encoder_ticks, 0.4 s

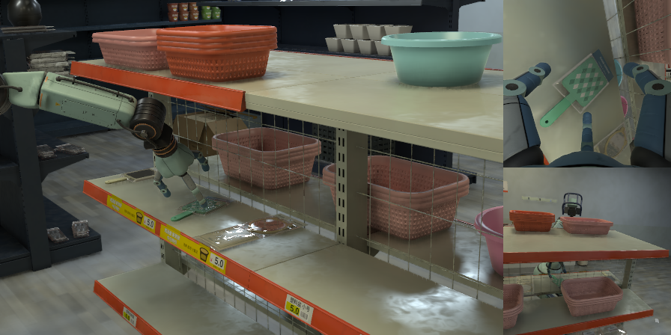R joints 70 13 92 51 53 -5, 345 -489 60, 56 -20 -80, -1 -97 23, 117, tips 0 -67 146, 58 33 147, -57 34 147. Torso joints 65. Camera -1201 -925 534, 95 17 -26, 17 -98 -4
2843,2199,3092,2623,2656,1988,117,0,-67,146,58,33,147,-57,34,147,65

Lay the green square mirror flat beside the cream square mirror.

2815,2230,3043,2592,2613,2007,118,0,-67,146,58,33,147,-58,34,147,65
